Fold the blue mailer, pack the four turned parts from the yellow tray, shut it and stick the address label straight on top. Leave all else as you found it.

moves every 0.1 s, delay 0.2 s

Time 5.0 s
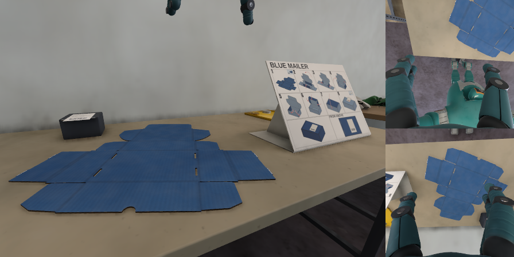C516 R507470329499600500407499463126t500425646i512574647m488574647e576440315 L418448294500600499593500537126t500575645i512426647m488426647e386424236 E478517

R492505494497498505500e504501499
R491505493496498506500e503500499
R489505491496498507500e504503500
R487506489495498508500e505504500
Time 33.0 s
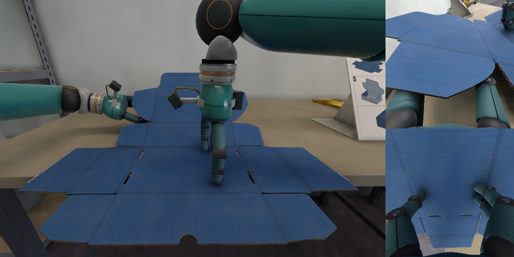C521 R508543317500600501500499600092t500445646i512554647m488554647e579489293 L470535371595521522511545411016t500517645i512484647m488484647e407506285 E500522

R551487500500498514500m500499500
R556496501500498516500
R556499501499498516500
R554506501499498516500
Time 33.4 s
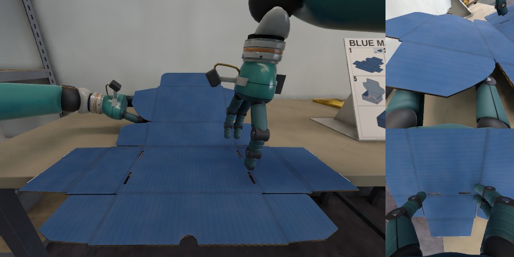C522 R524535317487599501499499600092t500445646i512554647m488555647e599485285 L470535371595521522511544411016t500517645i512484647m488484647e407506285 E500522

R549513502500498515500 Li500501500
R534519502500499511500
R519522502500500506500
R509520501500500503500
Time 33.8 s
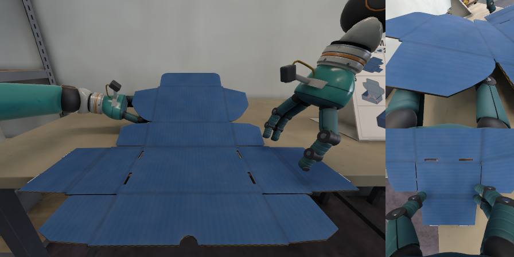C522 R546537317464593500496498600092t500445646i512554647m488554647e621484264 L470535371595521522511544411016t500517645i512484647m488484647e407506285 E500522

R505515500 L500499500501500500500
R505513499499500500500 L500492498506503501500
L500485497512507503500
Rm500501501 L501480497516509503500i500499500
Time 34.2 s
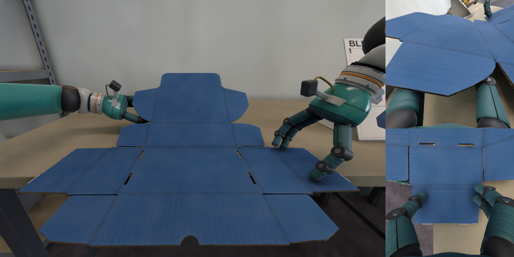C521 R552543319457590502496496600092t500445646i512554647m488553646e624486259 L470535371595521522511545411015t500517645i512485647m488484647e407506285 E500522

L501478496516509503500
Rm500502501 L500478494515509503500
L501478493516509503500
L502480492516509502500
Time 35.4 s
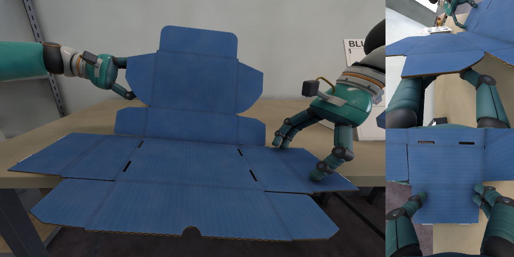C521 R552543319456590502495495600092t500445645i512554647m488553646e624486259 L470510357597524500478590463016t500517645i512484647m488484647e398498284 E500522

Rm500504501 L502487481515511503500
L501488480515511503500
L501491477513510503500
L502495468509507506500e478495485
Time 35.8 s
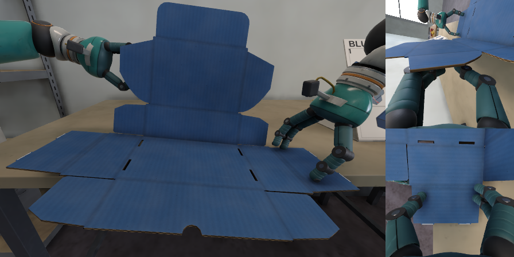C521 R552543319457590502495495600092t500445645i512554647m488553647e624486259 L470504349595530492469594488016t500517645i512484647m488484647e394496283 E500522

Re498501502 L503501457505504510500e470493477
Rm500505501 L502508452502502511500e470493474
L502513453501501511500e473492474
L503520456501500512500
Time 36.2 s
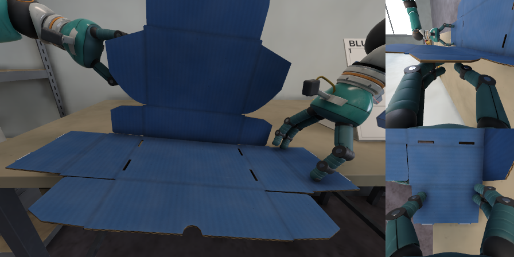C521 R552543319457590502495495600091t500445645i512554647m488553647e625485259 L470501334591541488460591506015t500517645i512484646m488484647e385494276 E500522

Rt500499500m500505500 L504526459501500513500
R503513499 L503531463501501513500
L502534468501501513500t500501501
Rm500505500 L501532475501500511500t500502501
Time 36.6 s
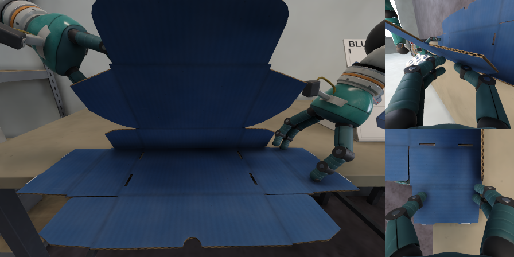C521 R552543319457590503495495600091t500445646i512554647m488553647e625485259 L470510314582557489444582508015t500516645i512484646m488484647e374491266 E500522

L501529482501500508500
Rm500506500 L501524488500501505500t500504502
L501518493500501503500
L501510498500500502500t500505502
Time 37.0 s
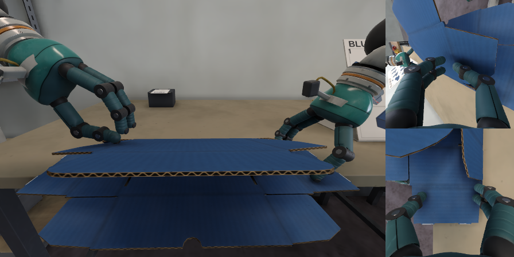C521 R552543319457590502495495600091t500445645i512554647m488553647e624485259 L470523303572569491432572510013t500514645i512484647m488484647e371490261 E500522

L501502501
Rm500506499 L501492506499500498500t500505501e500495503
Rt500498500 L500482511499500496500t500506501
L500472519499500493500t500505501
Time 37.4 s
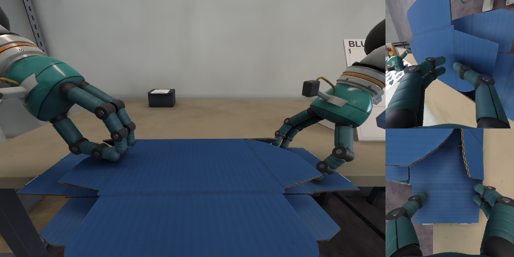C521 R552543319457590502495495600091t500445645i512554647m488554647e624485259 L470528300569571490429570510014t500515645i512484647m488484647e371491261 E500522

L500467526499500490500
L500467532498500488500
L500469537498500488500t500501500
L500473543498500487500t500499500
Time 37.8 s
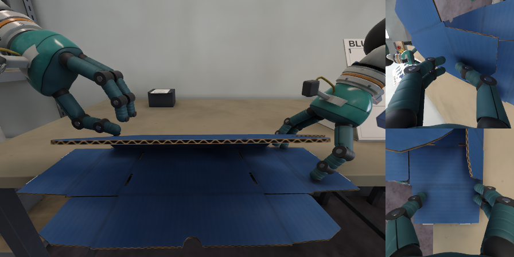C521 R552543319457590502495496600092t500445645i512554647m488554646e624485259 L470516307576564489437577509019t500520646i512484647m488484647e372489263 E500522

R503510499m500505501 L500477548498500486500
R503502499t500497500 L499484552498500487500t500498500
R503493499 L500490550499499488500t500498500e529504527
R501491500t500499500 L501495531500499493500t500498499
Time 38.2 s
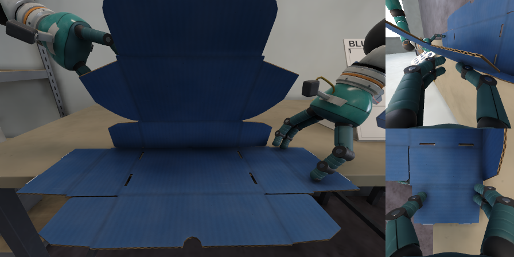C521 R552543318457590502495496600092t500446645i512554647m488555646e624485259 L470504325587547487453588507019t500520646i512484647m488484647e380493272 E500522

R499494500t500501500m500497500 L500499510
Rt500502500m500495500 L499501500
hold
hold
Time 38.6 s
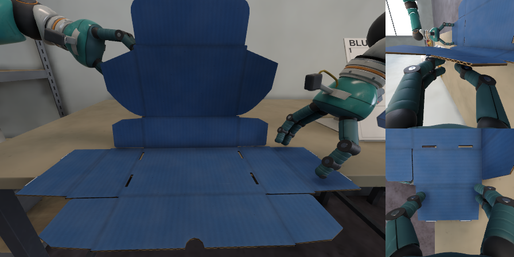C522 R552540318458591501496497600096t500443645i512554647m488559647e624483259 L470501339592537486463593506016t500517645i512484647m488484647e388494279 E500522

hold
R500501500m500499500
hold
R500501501
hold
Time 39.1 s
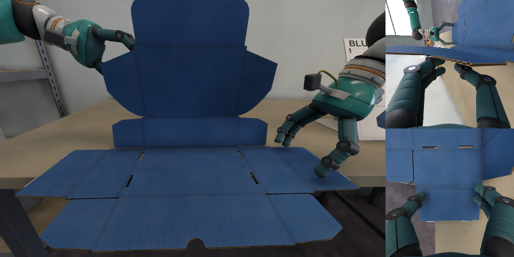C522 R552541318458591500496498600093t500445645i512554647m488554647e624483259 L470501339592537487463593506016t500517645i512484647m488484647e388494279 E500522

R500501500
hold
R502493497502496504500t500508500i500492500m500492500 L500504507496498498500t500509500i500492500m500491500
R506479493506488511500t500512500i500488500m500488500 L499509518489493496500t500517500i500483500m500482500
R511476489509481517500i500488500m500488500 L497515530483488495500t500523500i500476500m500476500
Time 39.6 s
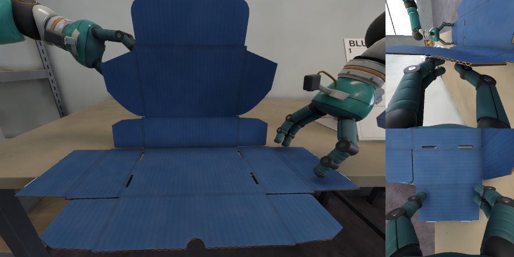C522 R552541318458591500496498600092t500445645i512554647m488554647e624484259 L470501339592537487463593506016t500517645i512484647m488484647e388494278 E500522

R514483485510478521500t500506500i500490500m500490500 L494520540477483494500t500519500i500480500m500480500
R515490482511477522500t500504500i500495500m500495500 L478519536479485494500
R517493480511477522500t500504500i500497500m500497500 L453511521488491496500
R517494477513478522500t500501500i500495500m500495500 L439504502496496502500e482488493
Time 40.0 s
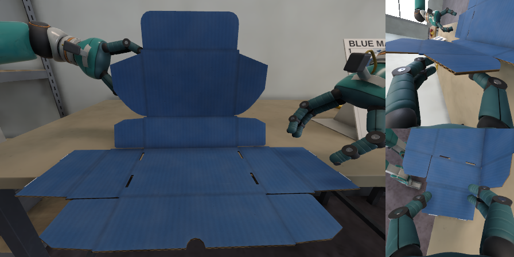C521 R556532313439579498474482595068t500456645i512541647m488541647e630481250 L469506351596528494471593477060t500539645i512462647m488462647e394497282 E500522

R514496475516480521500t500508499i500489499m500490499 L441503484502501510500e469484483
R510499475519483519500t500504500i500497500m500497500 L459504470506504517500
R504501476521487517500t500501500i500503500m500503500 L484504460509507523500
R498504477523491516500 L500503455511509526500
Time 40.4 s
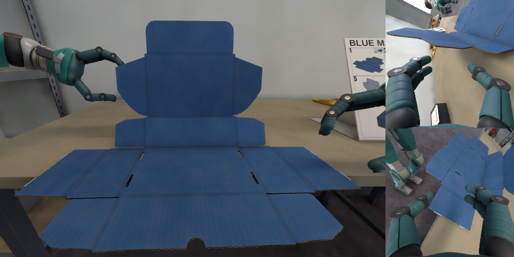C522 R562529304419557490456452576058t500460645i512535647m488535647e633485239 L446510354595531499470589467070t500544645i512457647m488457647e388493280 E500522

R489506478527495515500 L506504451512509528500
R483508478529499514500 L511506452512508530500
R480509478530502513500e492533455 L522508460512507531500e490470492
R480515479529503513500e484539455 L536512471511505532500
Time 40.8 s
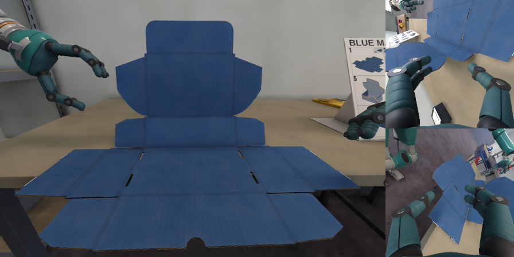C522 R561529294408540495463420547058t500462645i512537647m488537647e634494225 L443512335577564497436576486070t500544645i512457647m488457647e373485266 E500522

R481531482524503511500e476545463 L552515486510502531500
R483539486517502508500e474541474 L563519498511499530500
R490525493509501504500 L566525504510497527500
R497508498 L562531506509497522500
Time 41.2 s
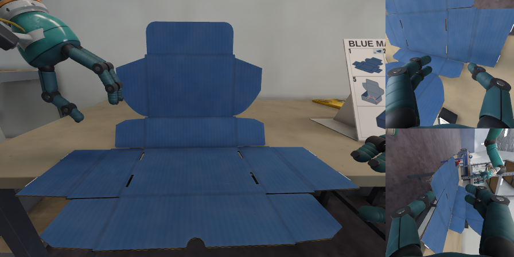C521 R552537285403521512480403510059t500462645i512538647m488538646e627511207 L456518322539592507408539502070t500544645i512457647m488457647e376476272 E500522

L554542507506498514500
L542543506503499507500
L522527503501500503500
L505509501
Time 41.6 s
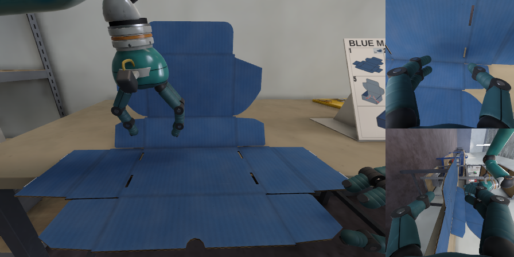C522 R549544283402517514483401502059t500462645i512538647m488538646e622517203 L482533323507598520400507502070t500544645i512457647m488457647e406483293 E500522

hold
hold
hold
hold
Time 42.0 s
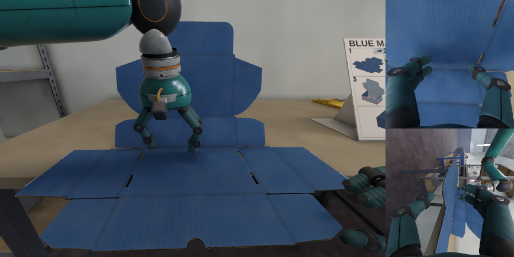C522 R550544283403517514483401503059t500462645i512538647m488538646e623517203 L488539324504598521400504502070t500544645i512457647m488457647e412486295 E500522

L500500500
R501499500
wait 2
R485500500 L503508495500498500500
R469500499500499500500 L506515491500497500500
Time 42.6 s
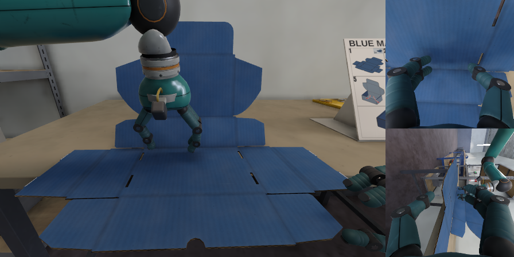C522 R550543283403517514483401503059t500462645i512538647m488538646e623516203 L488539324504598521400504502070t500544645i512457647m488457647e412486295 E500522

R463500499 L504516493
R464500499500499500500 L501511498
R464501499500499500500e495509513 L499512499
R467498499500499500500 L499514499
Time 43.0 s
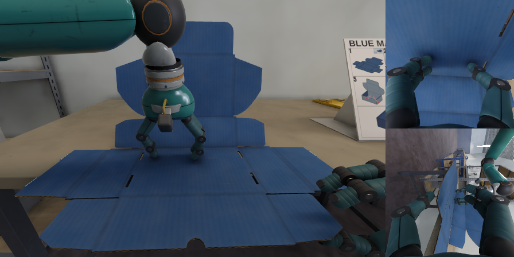C522 R539543283402517513483401503059t500461645i512538647m488538646e621520206 L490543322504598521400505499070t500544645i512458646m488457647e413489295 E500522

R479488498500499498500
R491476498500500497500 Lt500499501
R497471501499500495500 Li500497502
R497470505499500494500t500501500
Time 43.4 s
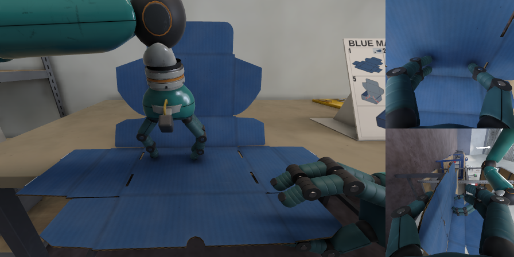C521 R526541283402518511482402502059t500461645i512538647m488538646e620522211 L490543322504598522400505499070t500545645i512459645m488457647e414489295 E500522

R496471512500500493500t500504500 Li500496502
R496474517499500493500t500507500e512475532 Lt500498501
R496478523499500493500t500508500e508477536
R495484526500500493500t500510500e503482537 Li500495503
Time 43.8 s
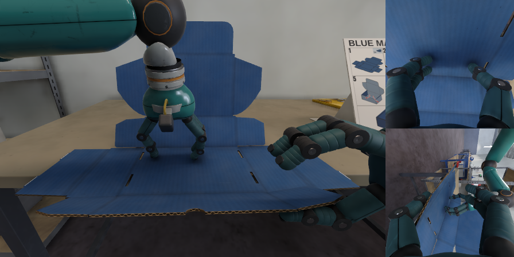C521 R525530285404527511473404503066t500455646i512538647m488538646e626513218 L490543322504598521400505499070t500545645i512459646m488457647e414489295 E500522

R494490529500500491500
R493495531499500488500t500509499
R492501532499500486500 Li500494502
R491507530499500485500t500506499 L499515499
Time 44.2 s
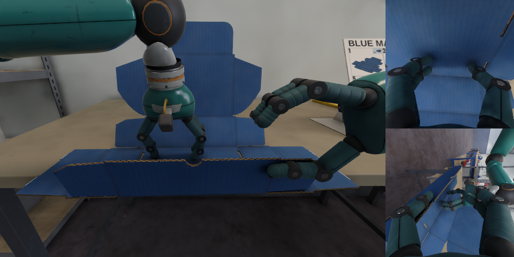C521 R523522294408538511462408505061t500459646i512538647m488538646e628504234 L490543322505598521400505499070t500545646i512459646m488457647e413489295 E500522

R493510525499501486500 Li500494502
R495511520500501488500t500501500 Li500493502
R496511514500500491500t500499500
R498508509500500495500t500497501 Lt500498500
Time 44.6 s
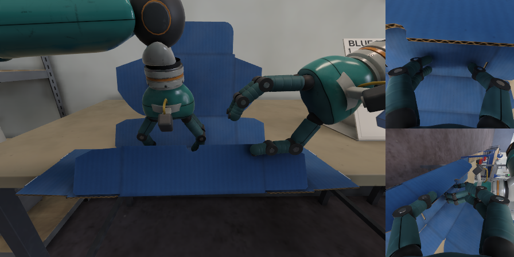C521 R519524306418556509444417507054t500466645i512538647m488538646e624498252 L490543322505598521400505499070t500544646i512459647m488457647e413489295 E500522

R502500499500500502500t500496501 Li500492501
R506493489501500509500t500494501
R509491480502500514500t500494501 Li500492501
R510493476502500516500t500494501 Li500492501
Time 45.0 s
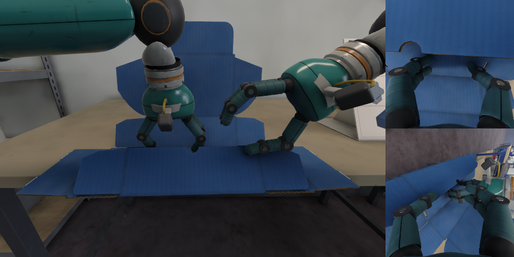C521 R519526308422562509439421508054t500466645i512538647m488538646e622498256 L490543322505598521400506499070t500544645i512458647m488457647e413489295 E500522

R509497475501499516500t500495500
R510501476501499513500t500496500
R515509482501497507500t500497500
R521515489500495500500 Li500491502
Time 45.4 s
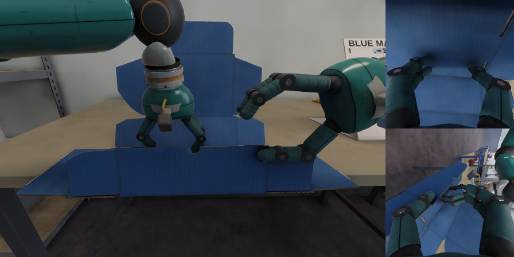C521 R522522298410543511457410505059t500461646i512538647m488538646e628501240 L490543322505598521400505499070t500544645i512458646m488457647e413489295 E500522

R523518493499494497500e504497487
R523519493499494497500t500501500e504495490 Li500491501
R523519493500493497500t500502500
R522518493500494497500 Lt500499501
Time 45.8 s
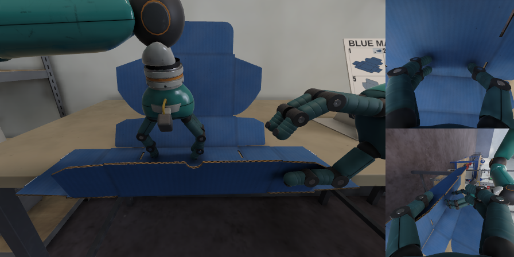C521 R530527292409540506460408502062t500458646i512538647m488538646e630503229 L490543322505598521400505499069t500544645i512458646m488457647e413489295 E500522

R514511496500496497500 Li500490501
hold
hold
R500501501499500500500
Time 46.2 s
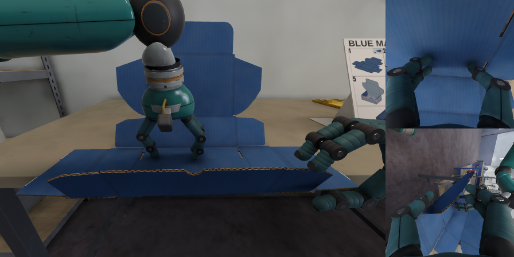C521 R538534288410543499457410499060t500460646i512538647m488538646e631502226 L490543322505598521400505499069t500544645i512458646m488457647e413489295 E500522

R500500504
R498495517
R494490530
R486489534
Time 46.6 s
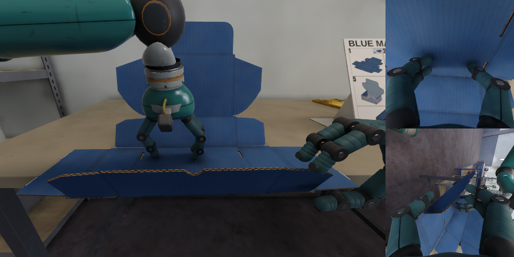C521 R538534289410544498456410499060t500460646i512538647m488538646e631502227 L490543322504598521400505499069t500544646i512458646m488457647e413489295 E500522

R478489530 Li500489502
R470491523
R465494514t500502499e486506527
R463500501e488506519
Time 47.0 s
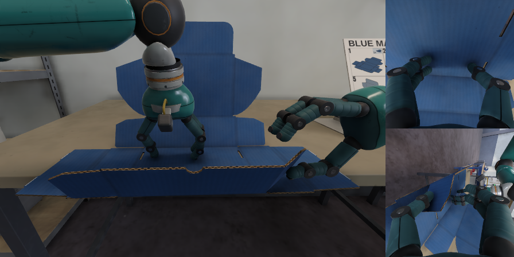C521 R533529301410544498456410499061t500460646i512538647m488538646e626505240 L490543322504598521400505499069t500544646i512458646m488457647e413489295 E500522

R466504491
R476506487t500502500 Lt500500501
R487506489 Li500488501
R495505494 Lt500501500
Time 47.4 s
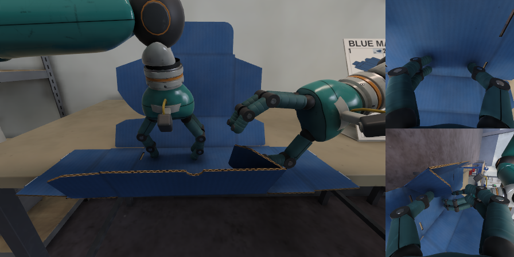C521 R517528302410544498456410499060t500461645i512538647m488538646e621508249 L490543322505598521400505499069t500544646i512458647m488457647e413489295 E500522

R501501501
R513495514
R525490525
R534491524t500499501
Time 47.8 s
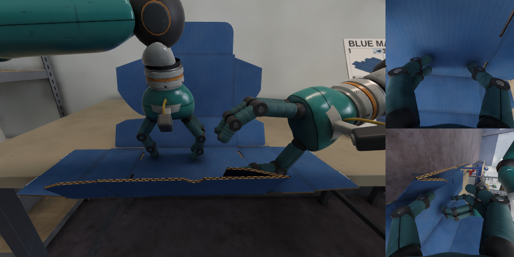C521 R514530299410544498456410499058t500462645i512538647m488538646e620509248 L490543322505598521400505499069t500544646i512458647m488457647e413489295 E500522

R539495519501500500500 Li500487501
R539499520503499500500t500499500
R535502526504498500500
R531505532506496500500e495498512 Li500487500
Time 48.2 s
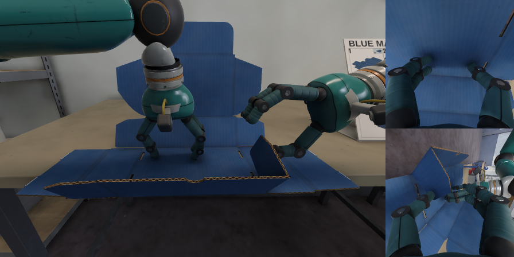C521 R528526308410544498456410498059t500461646i512538647m488538646e623506247 L490543322505598521400506499069t500544645i512458647m488457647e413489295 E500522

R528506537508496500500
R525507538509496500500
R523508538509496500500 Li500487501
R515512540510495500500
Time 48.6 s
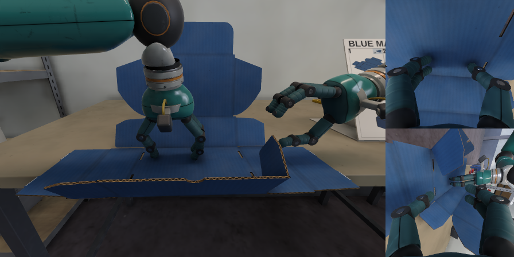C521 R542527320410544498457411488060t500461645i512538647m488538646e621505251 L490543322505598521400505499069t500544645i512457646m488457647e413489295 E500522

R505515540510495500500
R491515534509496500500 Li500486501
R479513525507498500500
R472505506503501500500e492504505 Lt500502501
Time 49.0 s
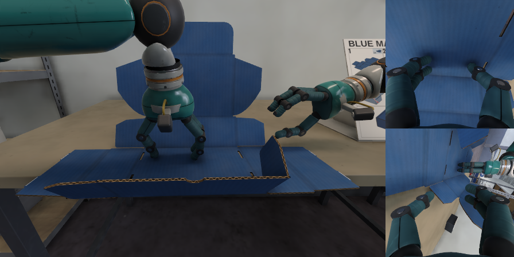C521 R549531337410543497459413472060t500461645i512538647m488538646e611507264 L490543322505598521400505499069t500544645i512457646m488457647e413489295 E500522

R471496487498504499500
R476489473495508499500
R479487468495511500500
R473487472496513501500
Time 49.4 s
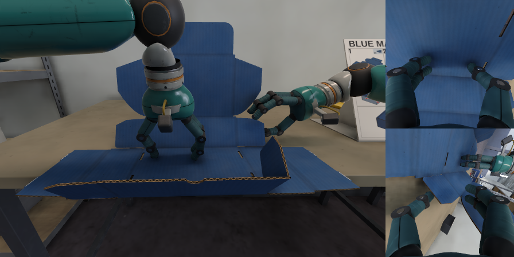C521 R538533340410544500459415468060t500461645i512538647m488538646e607509267 L490543322505598521400505499069t500543645i512457646m488457647e413489295 E500522

R463491480497513501500
R458498493500511501500 Li500485501
R460504505503508501500t500502500e490505509
R471506511503504500500e488505512
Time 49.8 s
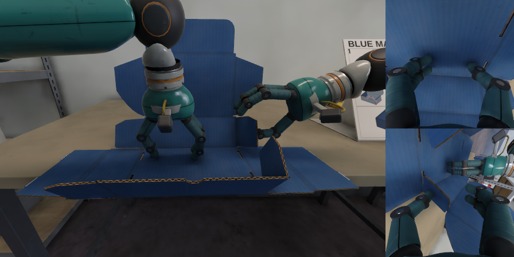C521 R526528329412545514453414481061t500460645i512538647m488538646e615510256 L490543322504598521400505499070t500544646i512458646m488457647e413489295 E500522

R484506512503502500500e489505510
R494505508 Li500485501
R499503504
Lt500503500
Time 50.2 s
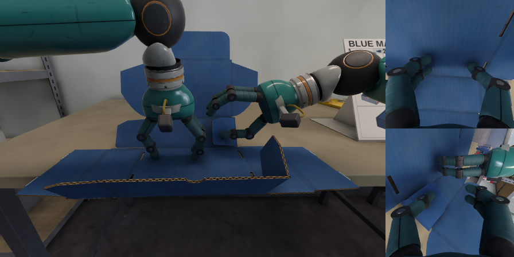C521 R513530332413544522452414481059t500461645i512538647m488538646e610512260 L490543322504598521400505499069t500544646i512457646m488457647e413489295 E500522

hold
Rt500499501 Li500484501
hold
hold
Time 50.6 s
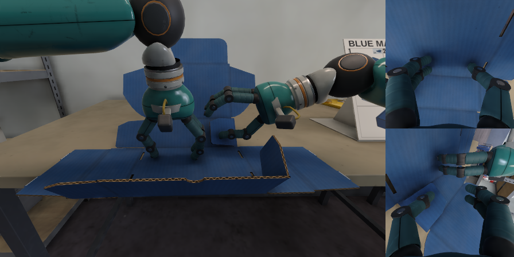C521 R513530333413544523452414481058t500462645i512538647m488538646e610513261 L490543322505598521400505499070t500544645i512458646m488457647e413489295 E500522

hold
R500502502
R500502503t500498500
hold
Rt500498499
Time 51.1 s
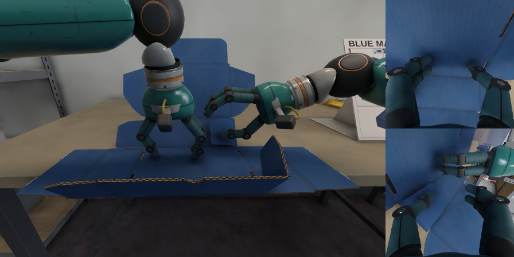C521 R513530333413544523452414481059t500462646i512538647m488538646e610513261 L490543322505598521400505499070t500544645i512458647m488457647e413489295 E500522

Lt500503501i500483501
Li500483500
R504495494497498500500 L499506499
R511484481491495501500 L498490499
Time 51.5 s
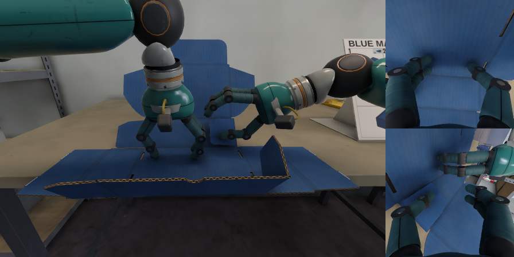C521 R513530333413544523452414481060t500461645i512538647m488538646e610513261 L490543322505598521400505499070t500544645i512458647m488457647e413489295 E500522

R511479474486494498500 L493469498499500497500
R504483474484494491500 L484450497498501490500t500492499i500505500m500506499
R497495480486495484500t500501500 L472453495496502482500t500480497i500519500m500514498
R494509488491497477500 L464467494494502475500t500500499i500506500m500499500
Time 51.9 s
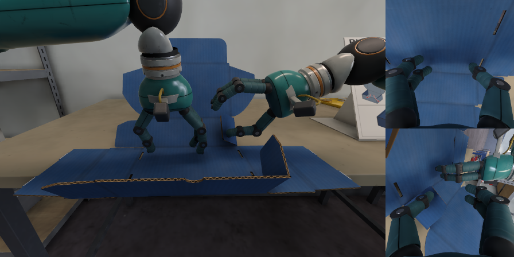C522 R516525326412546513452413488060t500460645i512538647m488538646e613508259 L488537321506598520400506499080t500546646i512442647m488457647e411486295 E500522

R492517493496498473500 L460478493492503471500i500504500
R492517494499499473500 L459481491492504470500t500508501i500505500m500494501
R492515496502501474500 L459485487493504470500t500504500i500505499m500497500
R492511499505502474500 L460493480494505470500i500503500
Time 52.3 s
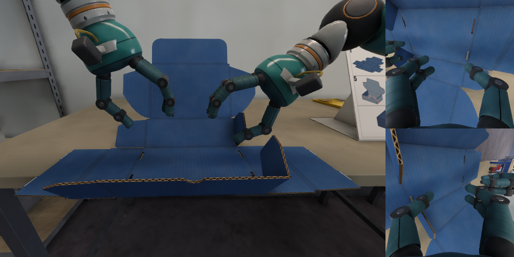C522 R514527319431572501428431497060t500461645i512538647m488538646e611497270 L475520319539591511408539500067t500540645i512452647m488460646e386483281 E500522

R491508501507502476500 L463502473496505473500t500501500e464500438
R491507503508502478500 L469513466498505478500e473500443
R492507504508502480500 L474520461499505481500
R491512508508502481500 L479529456499504483500
